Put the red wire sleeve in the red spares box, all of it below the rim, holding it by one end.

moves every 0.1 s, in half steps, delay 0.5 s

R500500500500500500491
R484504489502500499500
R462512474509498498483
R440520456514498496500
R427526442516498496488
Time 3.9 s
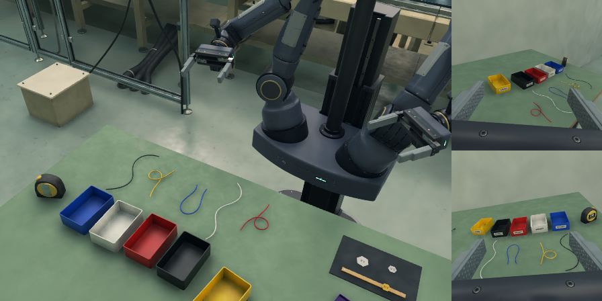C541 R487655513462518409409510540111e566595546 L595644430405514471471500596110e672609517

R429530430518498497500
R437532424518498495491
R454534414518500495500
R473534407520500495492
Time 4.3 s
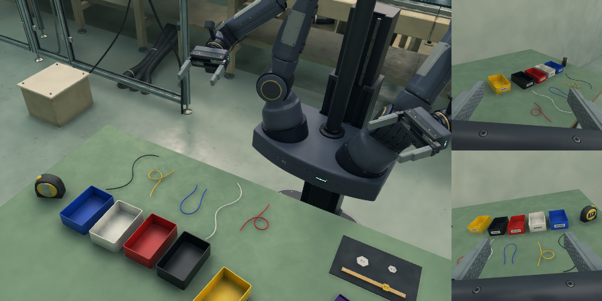C541 R480658507464523410409509539094e560594550 L595644430405514471471500596110e672609517

R498534404520498497500
R523534407518498497491
R544532411518500495500
R561530420518498497492
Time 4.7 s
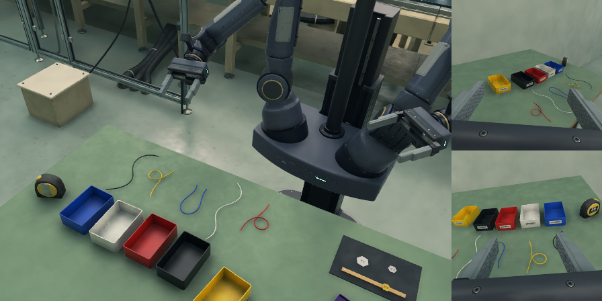C541 R468663493466534412408508538076e549593556 L595644430405514471471500596110e672609517

R573530427516498496500
R579530433516498494491
R586532439518498495500
R586530446516498496491
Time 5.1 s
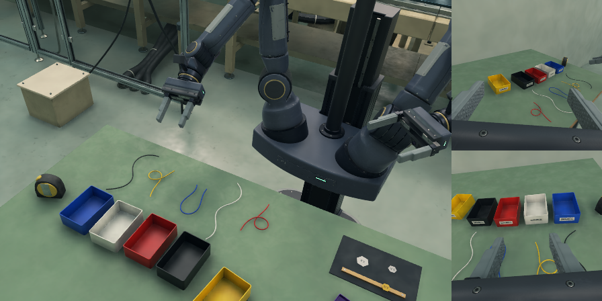C541 R470672471469549418408505538059e533596561 L595644430405514471471500596110e672609517

R589530451514498496500
R592532454514498496492e408536451
R593534460515498498500e413540433
R593536464515498498500
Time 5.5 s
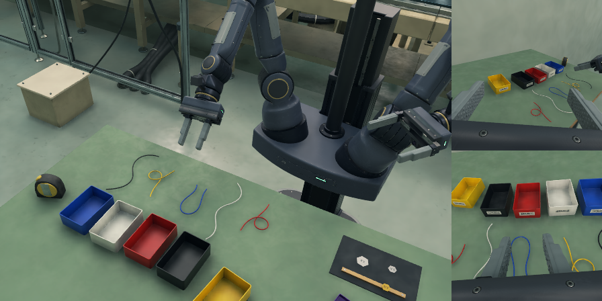C541 R484678457472558424407504537042e525598562 L595644430405514471471500596110e672609517

R595542467514498496500
R591546472514498496500
R589554480514498496500
R583558486513498498500
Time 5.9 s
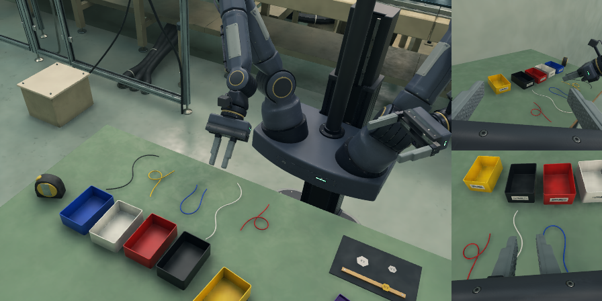C541 R506685446475568431407502536025e503606551 L595644430405514471471500596110e672609517

R566556494511498497500
R546550501509498498500e496532432
R522532504
R510514503502500499500
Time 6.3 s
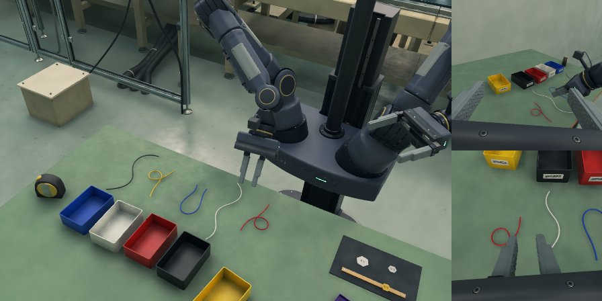C541 R524694440477575437406501535025e496612534 L595644430405514471471500596110e672609517

hold
hold
hold
hold
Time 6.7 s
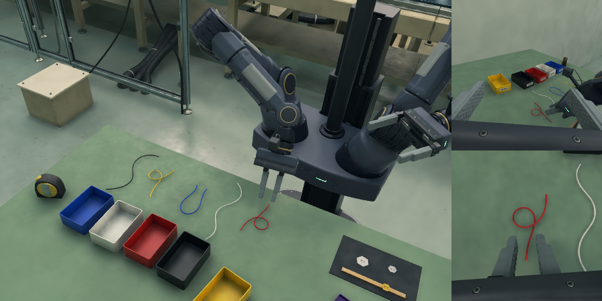C541 R536706439479579443406499534025e495620513 L595644429405514471471500596110e672609517

hold
R499498504
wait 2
R500502500
R500512500
R499522502
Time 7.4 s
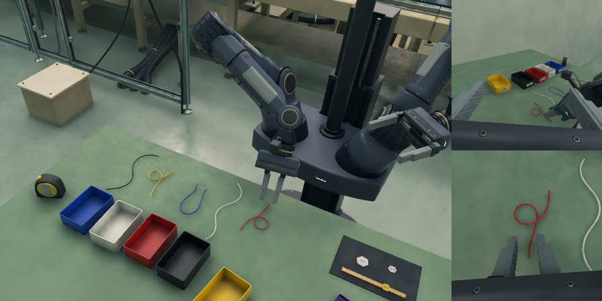C541 R537706439479580443406500534025e495620513 L595644430405514471471500596110e672609517

R501528502
R501528502500498500500
R500522500
R499516502
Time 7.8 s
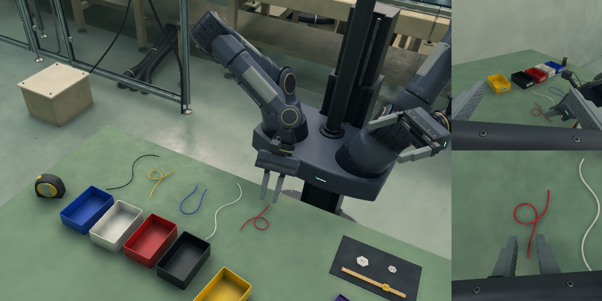C541 R536707439479580443406500534025e495621513 L595644430405514471471500596110e672609517

hold
hold
hold
R501502502500500500485
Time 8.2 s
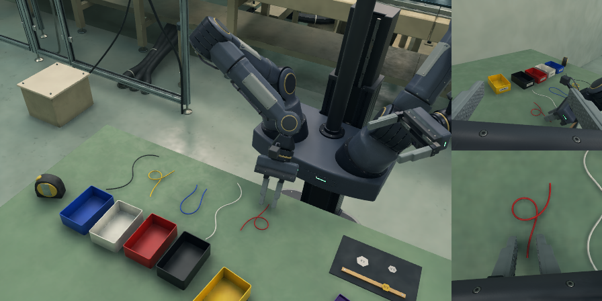C541 R537713439480580443406500533025e494624509 L595644430405514471471500596110e672609517

hold
hold
hold
R499502502
hold
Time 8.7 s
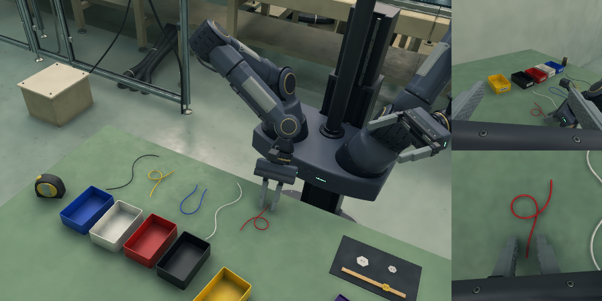C541 R536714439480580443406500533024e494624508 L595644430405514471471500596110e672609517

hold
hold
R499502502500500500497
hold
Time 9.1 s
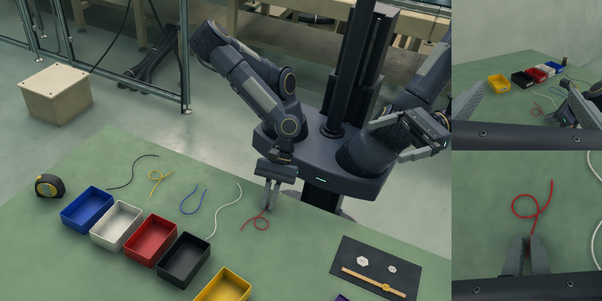C541 R537714439480580443406500533009e494624508 L595644430405514471471500596110e672609517

hold
hold
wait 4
R498484499
R497464497
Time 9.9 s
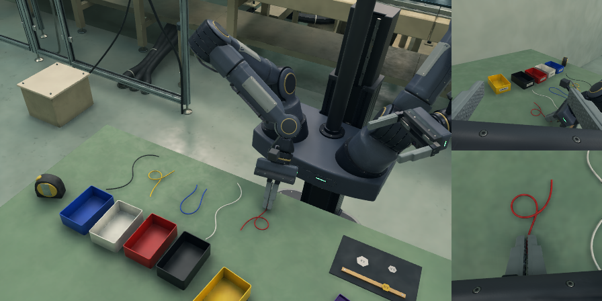C541 R537714439480579443406500533003e494624509 L595644430405514471471500596110e672609517

R496438493
R494422492500502500500e510466546
R492406491498504499500e512464553
R490398491498504501500e516462554
R488394490498504501500e519466551
R486392492498506501500e517472549
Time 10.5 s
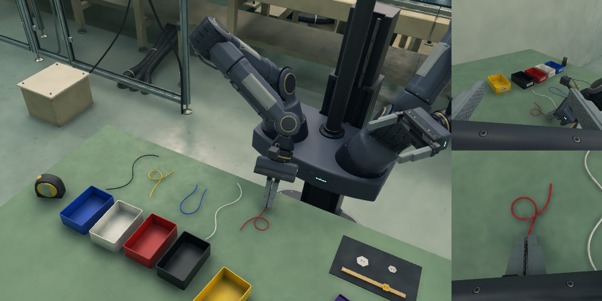C541 R536709438480580443406500533003e495620513 L595644430405514471471500596110e672609517

R482394491498506501500e515476542
R478394490495504503500e515480535
R470396487495506503500e512486531
R464402488498506501500e508492521
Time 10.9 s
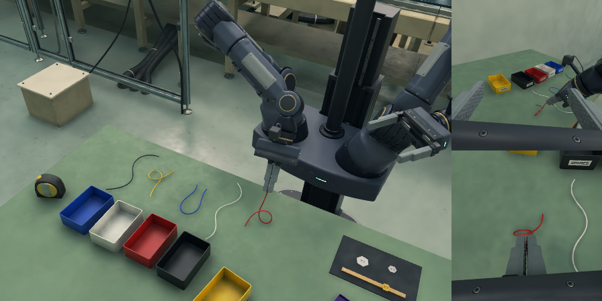C541 R534689436478579443406500535003e498613524 L595644430405514471471500596110e672609517

R454406485498506501500
R445410482495504503500
R431420478495506503500
R422432475498506501500
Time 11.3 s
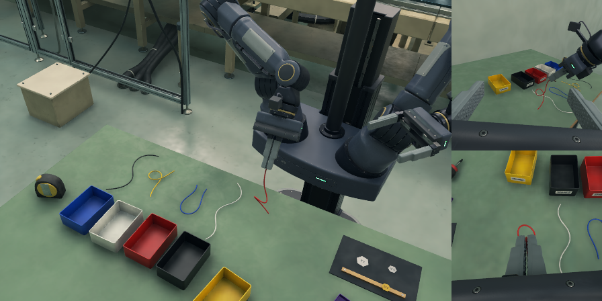C541 R530666434475577441408500539003e501608533 L595644430405514471471500596110e672609517

R415448471498506501500
R407462469495506503500
R401474469495506503500
R399482469495506503500
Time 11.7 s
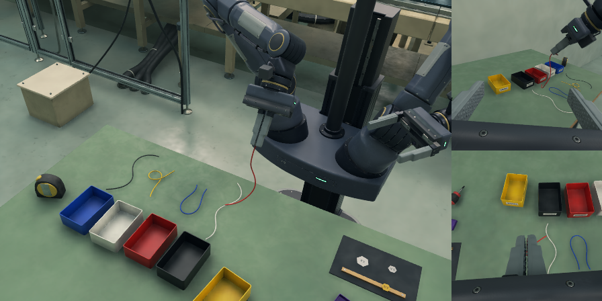C541 R521649431473576441409500542003e502607535 L595644430405514471471500596110e672609517

R399494467
R402500466497504503500
R413504471495506503500
R430502476
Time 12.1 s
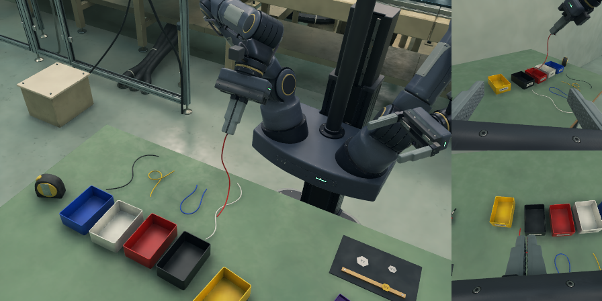C541 R504637425469574441411500546003e500610533 L595644430405514471471500596110e672609517

R445502482498504501500
R464502488
R483500493
hold
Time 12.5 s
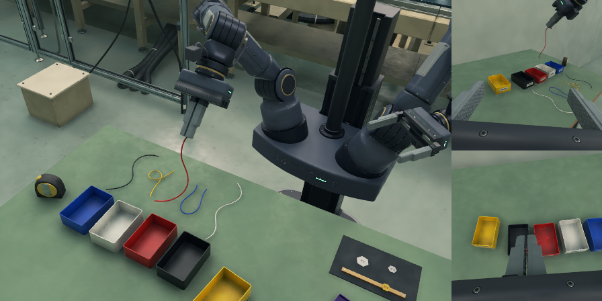C541 R479636416466573440413500549003e494616526 L595644430405514471471500596110e672609517

hold
hold
hold
hold
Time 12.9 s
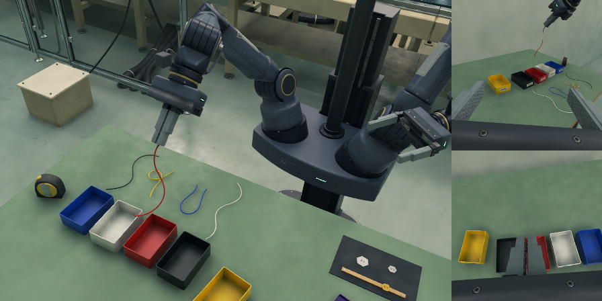C541 R469636413464572440414500551003e492619522 L595644430405514471471500596110e672609517

hold
R503498503
hold
hold
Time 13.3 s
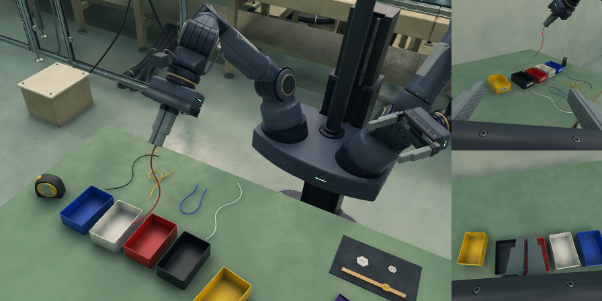C541 R469636412464572440414500551003e492619522 L595644430405514471471500596110e672609517

hold
hold
hold
hold
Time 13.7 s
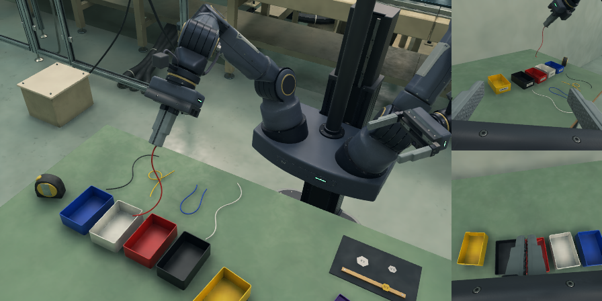C541 R469636412464572440414500551003e492619522 L595644430405514471471500596110e672609517

hold
hold
hold
hold
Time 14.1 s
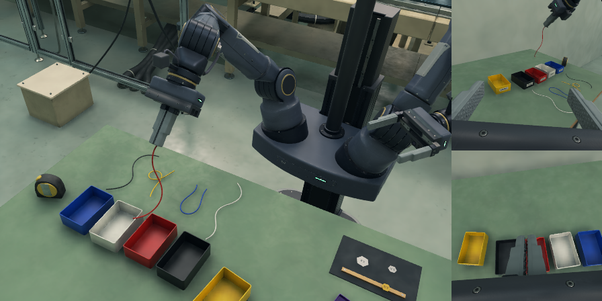C541 R469636412464572440414500551003e492619522 L595644430405514471471500596110e672609517

hold
hold
hold
hold
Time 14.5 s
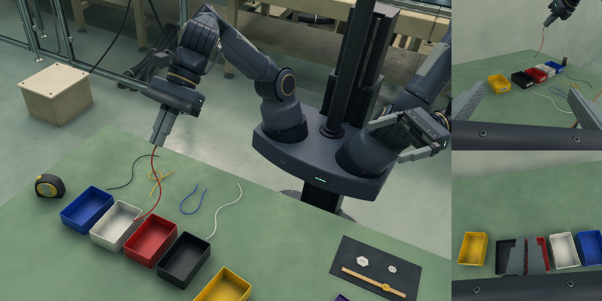C541 R469636412464572440414500551003e492619522 L595644430405514471471500596110e672609517

hold
hold
hold
hold
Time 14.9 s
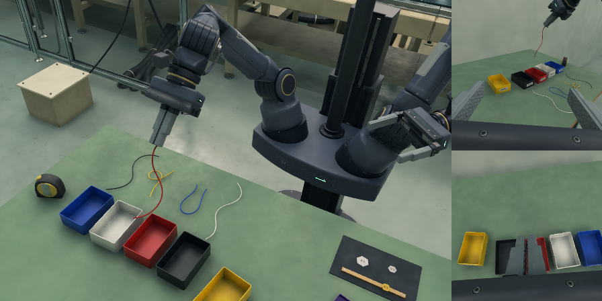C541 R469636412464572440414500551003e492619522 L595644430405514471471500596110e672609517

hold
hold
hold
hold
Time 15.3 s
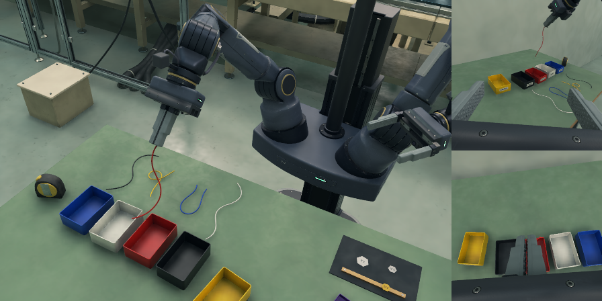C541 R469636412464572440414500551003e492619522 L595644430405514471471500596110e672609517

hold
hold
hold
hold
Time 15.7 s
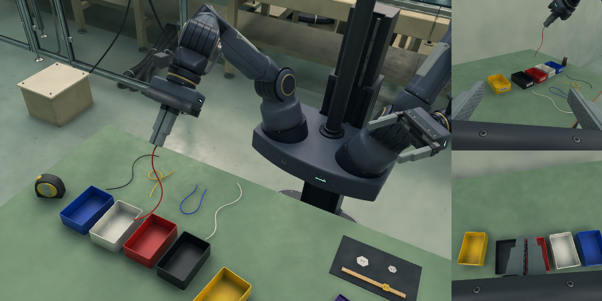C541 R469636412464572440414500551003e492619522 L595644430405514471471500596110e672609517

hold
hold
hold
hold
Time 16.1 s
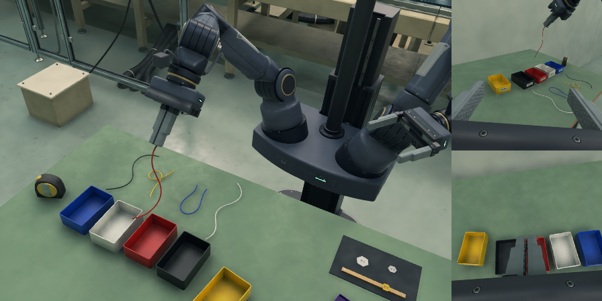C541 R469636412464572440414500551003e492619522 L595644430405514471471500596110e672609517

hold
hold
R501510502500496500500
R503522503500492500500e484510512
